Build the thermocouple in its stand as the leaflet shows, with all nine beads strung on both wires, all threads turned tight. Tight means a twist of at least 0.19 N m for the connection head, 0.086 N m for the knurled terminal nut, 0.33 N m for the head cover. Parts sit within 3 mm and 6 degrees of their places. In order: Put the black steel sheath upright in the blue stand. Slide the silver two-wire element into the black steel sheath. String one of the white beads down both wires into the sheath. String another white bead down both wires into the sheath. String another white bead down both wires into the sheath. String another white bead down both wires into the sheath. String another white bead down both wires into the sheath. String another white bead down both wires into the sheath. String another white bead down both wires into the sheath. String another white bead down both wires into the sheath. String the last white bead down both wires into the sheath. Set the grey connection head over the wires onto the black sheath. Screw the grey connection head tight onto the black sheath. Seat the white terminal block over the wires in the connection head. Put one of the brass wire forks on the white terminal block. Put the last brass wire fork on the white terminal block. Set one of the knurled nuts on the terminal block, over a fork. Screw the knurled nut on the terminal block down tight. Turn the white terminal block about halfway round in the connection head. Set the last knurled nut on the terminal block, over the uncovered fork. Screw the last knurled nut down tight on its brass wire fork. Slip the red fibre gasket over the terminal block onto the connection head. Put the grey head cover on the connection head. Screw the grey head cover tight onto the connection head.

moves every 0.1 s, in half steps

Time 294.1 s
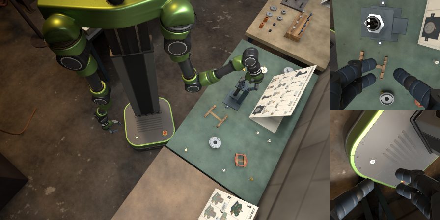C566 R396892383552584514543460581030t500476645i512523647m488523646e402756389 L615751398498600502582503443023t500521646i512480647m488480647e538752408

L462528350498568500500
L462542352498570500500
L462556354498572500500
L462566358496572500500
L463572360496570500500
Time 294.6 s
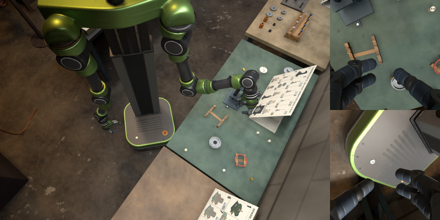C566 R396892382552584514543460581030t500476645i512523647m488523646e402756389 L607761364499600503540503408023t500521646i512480647m488480647e533754402

L465576360496570500500
L465578362496570500500
L465580362496568500500
L465580362496566500500
L465580362496566500500
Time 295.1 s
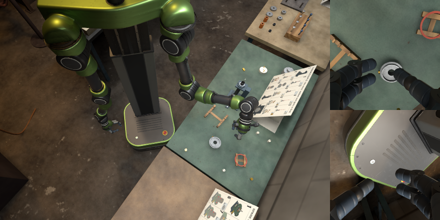C566 R396892382552584514543460581030t500476645i512523647m488523646e402756389 L600778336500600502492502400023t500521646i512480647m488480647e533753395

L465580362496564500500
L465578362496560502500
L465578362496556502500
L465578364496552500500
L467576368496548500500
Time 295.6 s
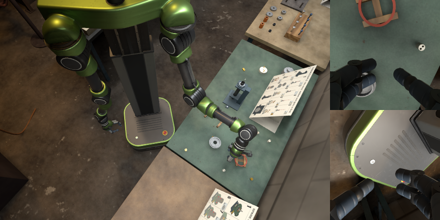C566 R396892382552584514543460581030t500476645i512523647m488523646e402756389 L593794307500600501452501412023t500521646i512480647m488480647e539749383

L470572378498542500500
L474564395498534500500
L479556424498524500500
L488544455
L494532477498506500500
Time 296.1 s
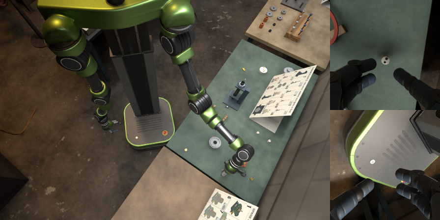C566 R396892382552584514543460581030t500476645i512523647m488523646e402756389 L588807289500600501436501423023t500521646i512480647m488480647e545741368

L497520492
hold
hold
hold
hold
L500510502
